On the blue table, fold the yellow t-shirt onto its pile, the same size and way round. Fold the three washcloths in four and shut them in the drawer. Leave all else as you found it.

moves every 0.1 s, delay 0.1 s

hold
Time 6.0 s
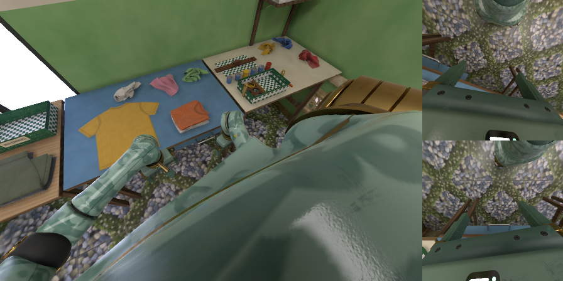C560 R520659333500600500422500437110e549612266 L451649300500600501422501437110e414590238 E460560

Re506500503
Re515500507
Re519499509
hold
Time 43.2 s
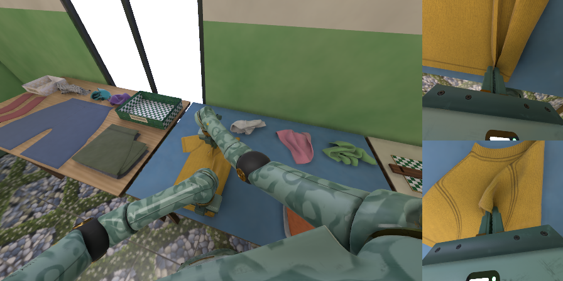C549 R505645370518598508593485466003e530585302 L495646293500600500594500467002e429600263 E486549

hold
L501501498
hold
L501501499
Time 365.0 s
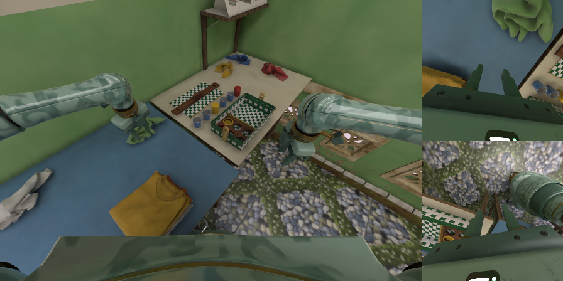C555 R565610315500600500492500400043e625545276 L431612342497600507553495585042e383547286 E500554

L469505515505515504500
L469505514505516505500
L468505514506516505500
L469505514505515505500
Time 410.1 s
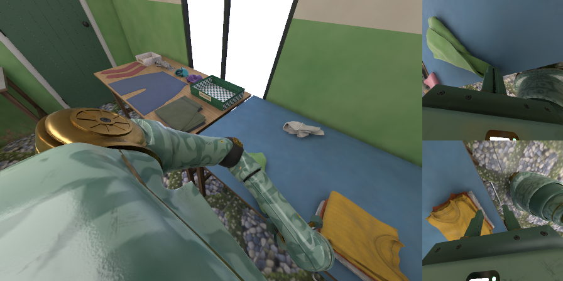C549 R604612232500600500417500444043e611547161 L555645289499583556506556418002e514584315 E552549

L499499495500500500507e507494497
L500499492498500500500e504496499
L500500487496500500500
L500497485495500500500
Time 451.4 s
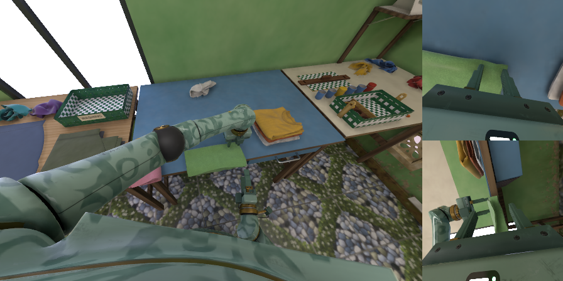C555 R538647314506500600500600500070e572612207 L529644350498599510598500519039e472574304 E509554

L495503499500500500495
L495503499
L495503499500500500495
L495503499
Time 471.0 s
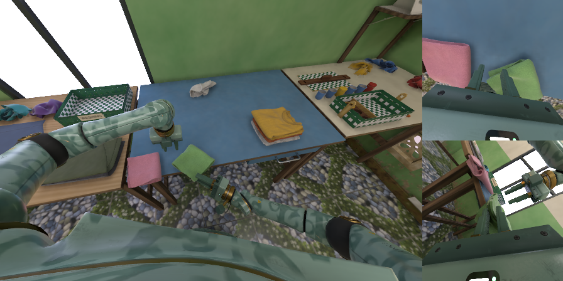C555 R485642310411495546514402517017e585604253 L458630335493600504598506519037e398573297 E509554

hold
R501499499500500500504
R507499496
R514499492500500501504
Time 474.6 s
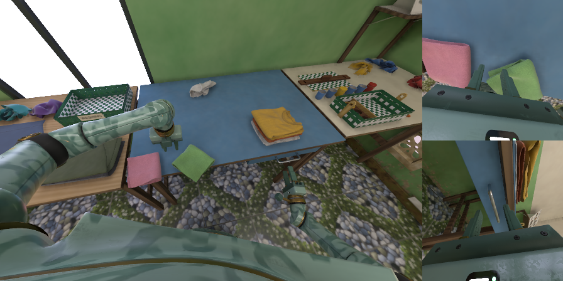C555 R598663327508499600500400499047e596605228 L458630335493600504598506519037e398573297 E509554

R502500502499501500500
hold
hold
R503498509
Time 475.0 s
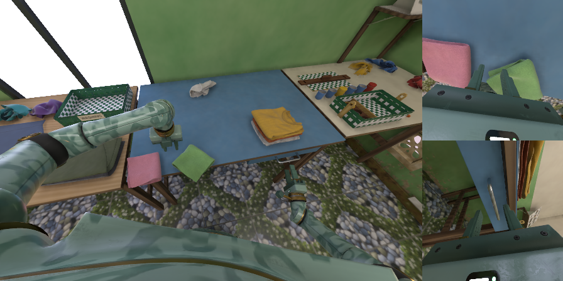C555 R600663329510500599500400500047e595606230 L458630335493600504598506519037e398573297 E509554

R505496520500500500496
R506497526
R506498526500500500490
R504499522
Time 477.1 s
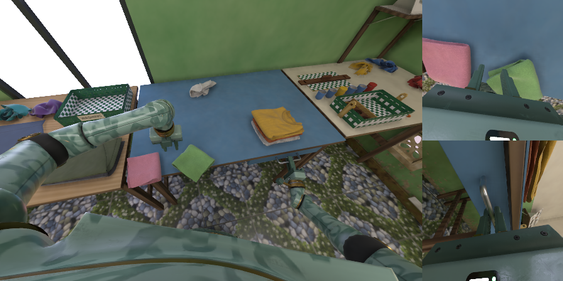C555 R603662342510500599499400500010e592605242 L458630335493600503598506519037e398573297 E509554

R503499485
R503499482
R504499479500500501500
R504499476
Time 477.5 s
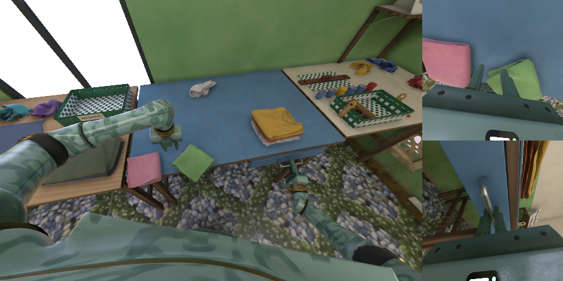C555 R605662336510500599499400500010e595605237 L458630335493600503598506519037e398573297 E509554

R505499473
R505499472
R505499472
R504499473
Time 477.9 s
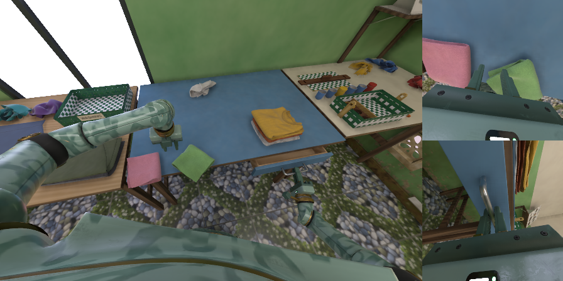C555 R607662325511500599499400500010e599603227 L458630335493600503598506519037e398573297 E509554

R504499473
R504499473
R504499475
R503499478
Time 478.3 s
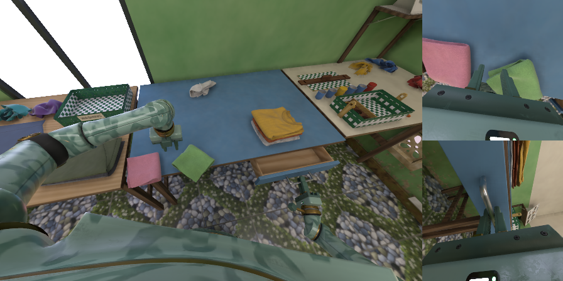C555 R609662314511500599499400500010e602601219 L458630335493600503598506519037e398573297 E509554

R502499481
R502498485
R501498488
R500498492
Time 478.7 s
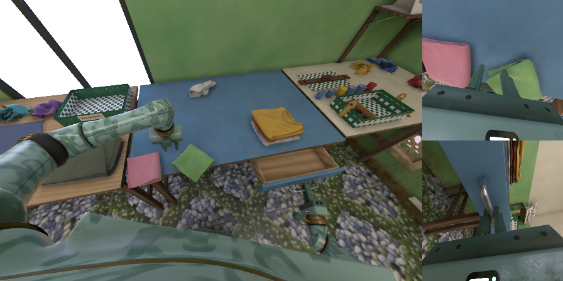C555 R611662306511500599499400500010e604600214 L458630335493600503598506519037e398573297 E509554

hold
hold
hold
R499498498
R499498496
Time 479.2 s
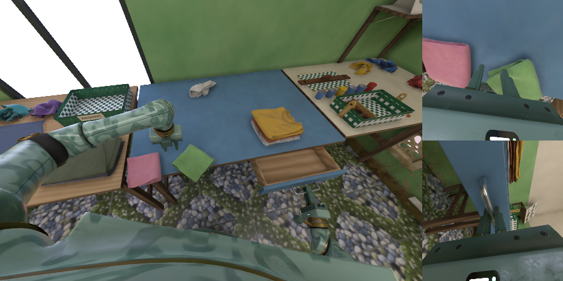C555 R611662304511500599499400500010e604599213 L458630335493600503598506519037e398573297 E509554

R500498494
R500498493
R500498493
R500498494
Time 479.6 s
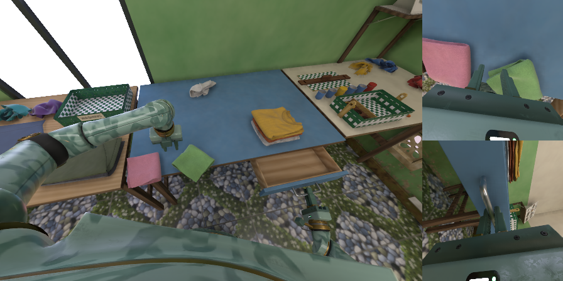C555 R612662302511500599499400500010e605599211 L458630335493600503598506519037e398573297 E509554

R500498494
R500498493
R500498493
R500498494
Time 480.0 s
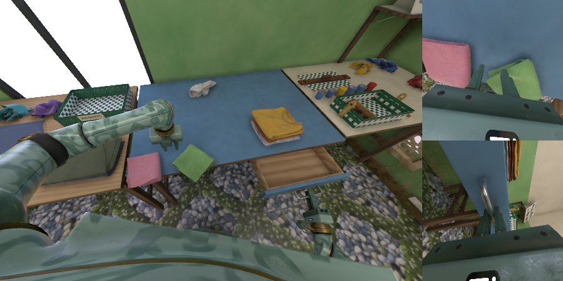C555 R612662299511500599499400500010e605598210 L458630335493600503598506519037e398573297 E509554

R500498494
R500498494
R500498493
R500498493
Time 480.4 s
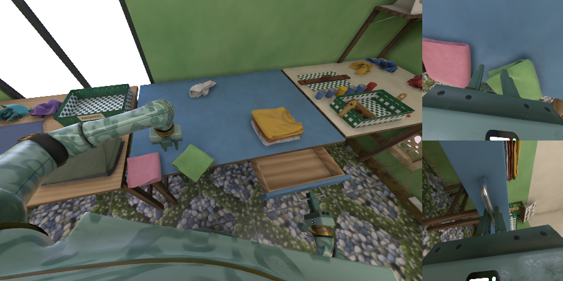C555 R613662297511500599499400500010e605598209 L458630335493600503598506519037e398573297 E509554

R500498494
R500498494
R500498493
R500498493
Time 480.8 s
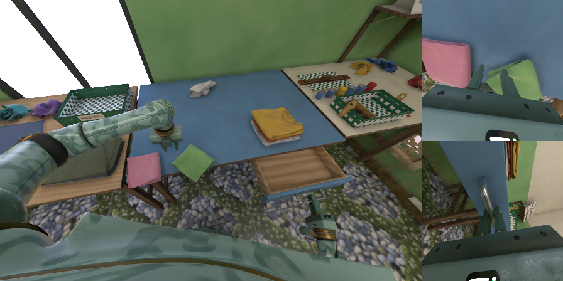C555 R613662294511500599499400500010e606597207 L458630335493600503598506519037e398573297 E509554

R500498494
R500498494
R500498494
R500498494
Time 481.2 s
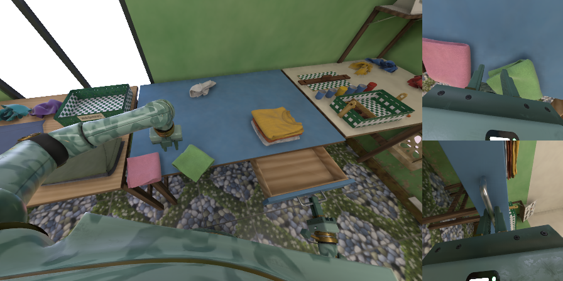C555 R614663292511500599499400500010e606597206 L458630335493600503598506519037e398573297 E509554

R500498493
R500498493
R500498493
R500498494
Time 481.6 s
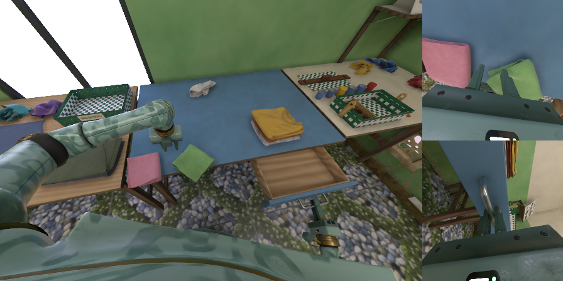C555 R614663289511500599499400500010e606596205 L458630335493600503598506519037e398573297 E509554

R500498494
R500498494
R500498493
R500498493
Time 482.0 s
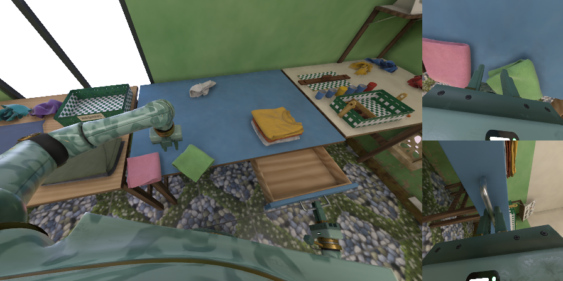C555 R614663287511500599499400500010e606596204 L458630335493600503598506519037e398573297 E509554

R500498493
R500498494
R500498494
R500498494
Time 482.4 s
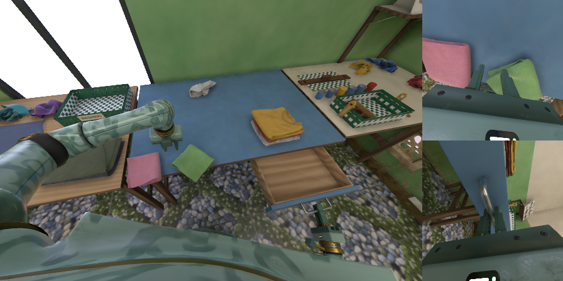C555 R615663285511500599499400500010e606595203 L458630335493600503598506519037e398573297 E509554

R500498493500500501500
R500498493
R500498493
R500498494
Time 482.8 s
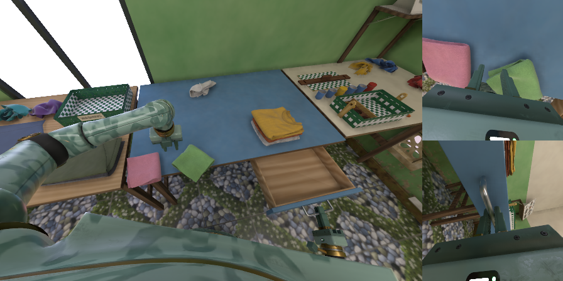C555 R615663282511500599499400500010e606595201 L458630335493600503598506519037e398573297 E509554

R500498494
R500498493
R500498493
R500498493
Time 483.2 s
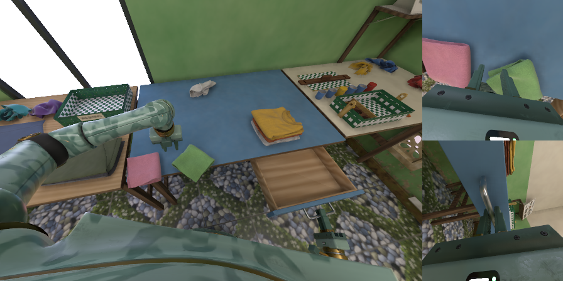C555 R616663280511500599499400500010e606594200 L458630335493600503598506519037e398573297 E509554

R500498494
R500498494
R500498493
R500498493
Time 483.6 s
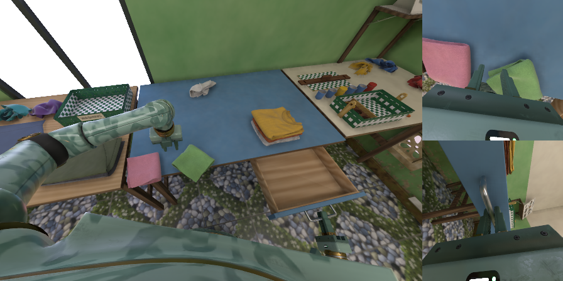C555 R616663277511500599499400500010e606594199 L458630335493600503598506519037e398573297 E509554

R500498493
R500498491
R499499499500500500500
hold
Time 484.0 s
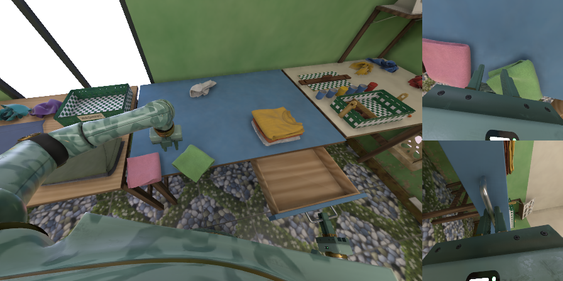C555 R617663276511500599499400500010e606593198 L458630335493600503598506519037e398573297 E509554

hold
hold
hold
R500499498500500500524
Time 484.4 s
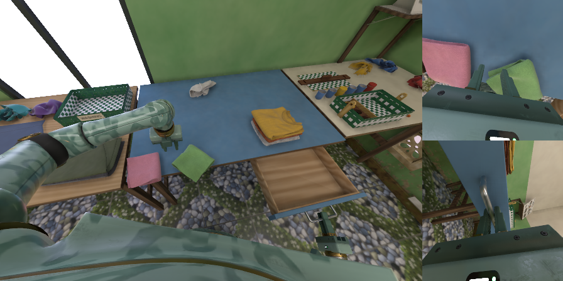C555 R617663277511500599499400500010e607594199 L458630335493600503598506519037e398573297 E509554

R500498497500500500532
R499498492
R499499486500500500504
R498499479
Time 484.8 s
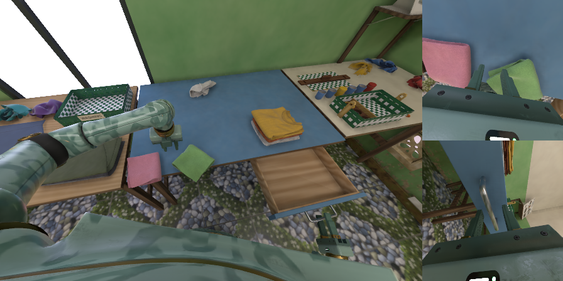C555 R616662275511500599499400500046e607593198 L458630335493600504598506519037e398573297 E509554

R498499476
R498499484
hold
hold
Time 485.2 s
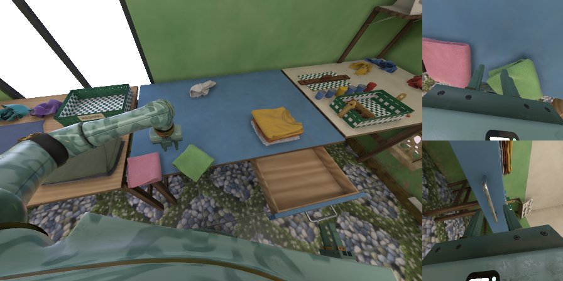C555 R615662267511500599499400500046e606591194 L458630335493600504598506519037e398573297 E509554

hold
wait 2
R498490499499500500500 L500499496501497500500
R496479499498499501500 L501498492502494501500
R494468497497498501500 L501498487502492501500
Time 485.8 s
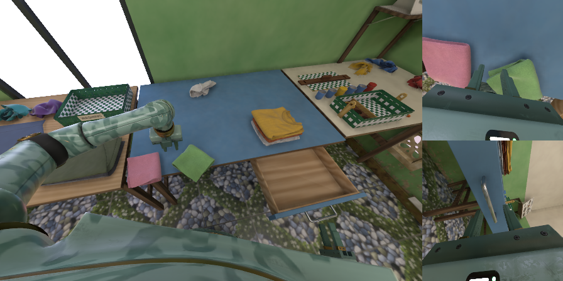C555 R615660267511500599499400501046e608590193 L458630334493600504598506521037e398573297 E509554

R490459497497497500505 L501498484503489502506
R485456497496496500500 L501498482505487502500
R482458497496495501500 L501498480506486502500
R479465496497494501500 L501499478506484502500
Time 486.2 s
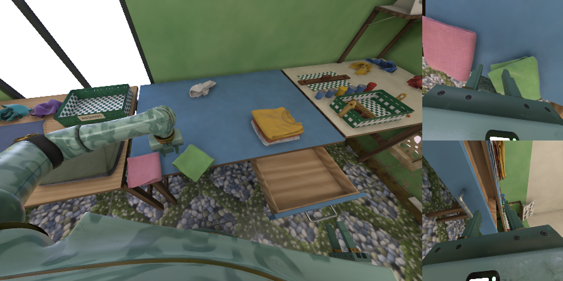C555 R611644266507507600500400507051e620572189 L458629328490599508593506537043e396573296 E509554

R476474496498493501504 L501501478507484502504
R472481499499493501500 L501504477508484502500
R468485502500492500500 L501506476509485502500
R463487505500491500500 L501509475509485502500
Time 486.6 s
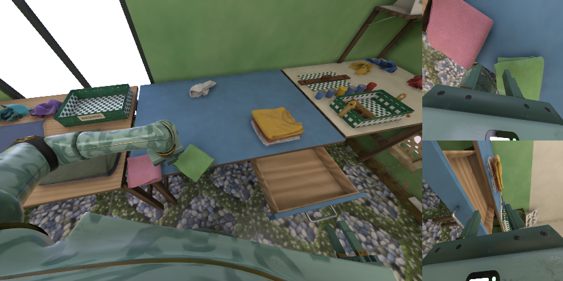C555 R600632265497511599500401511055e627560191 L459630318485597516581503558047e396574295 E509554

R460489508500490500500 L501511476510485502505
R458491510500490500500 L500513477511486502500
R457492511500490500504 L500514478511486501500
R456493512501490500500 L499514480512487500500
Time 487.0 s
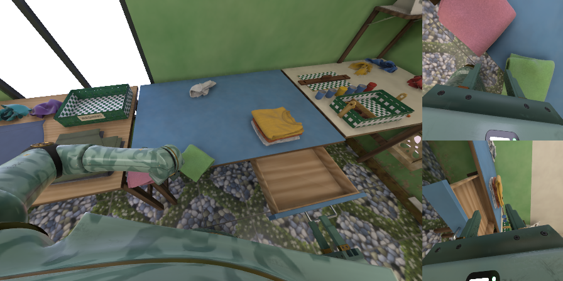C555 R583628268484512598498401512055e627561193 L459635308478594527566494575052e399579293 E509554

R456495512502490500500 L498513482513488500505
R457497512502490500500 L497511485514488499500
R459498512501490501503 L496510487514489497500
R462500512501490501500 L494509490514490496500
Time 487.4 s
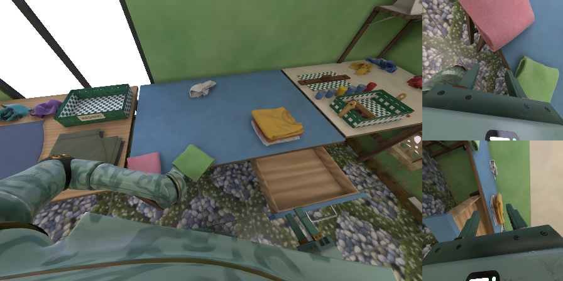C555 R564625274471510595497400509059e623569192 L458640300472587540550478584057e402587288 E509554

R463502511501490500500 L493508492515491496504
R464504511501491500500 L491507493515491496500
R466506511500491500500 L490507492515492495500
R467508511500491500500 L489506493515493494500
